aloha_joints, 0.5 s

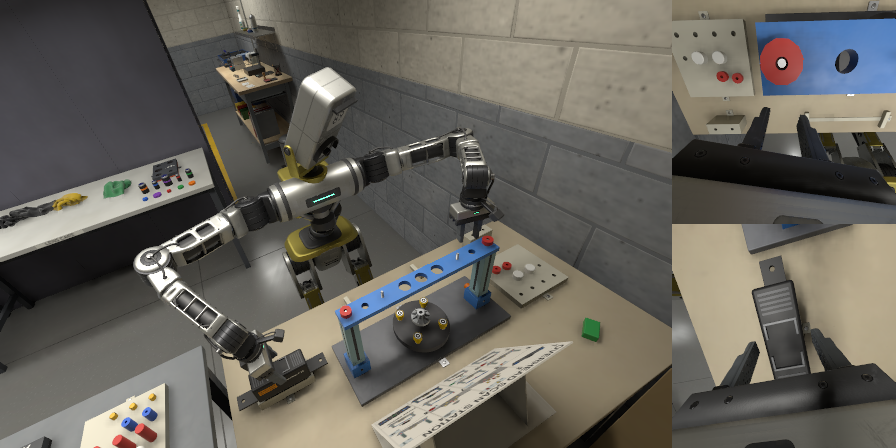R joints 105 72 -123 106 104 -64 116, 395 -319 877, -1 26 -97, 100 1 -1, 73. L joints 109 75 -99 113 98 -97 -156, 378 344 1011, 0 0 -100, -24 -97 0, 39. Torso joints 401. Base. Camera 907 -229 1685, -75 24 -61, 41 90 -16
[1.901, 1.308, -1.722, 1.973, 1.712, -1.695, -2.715, 0.35, 1.838, 1.261, -2.148, 1.842, 1.816, -1.121, 2.022, 0.66, 0.401, 0.000, 0.000, 0.000]

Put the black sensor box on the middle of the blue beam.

[1.901, 1.309, -1.722, 1.973, 1.712, -1.695, -2.715, 0.35, 1.727, 1.224, -2.166, 1.797, 1.788, -1.004, 1.998, 0.66, 0.401, 0.000, 0.000, 0.000]
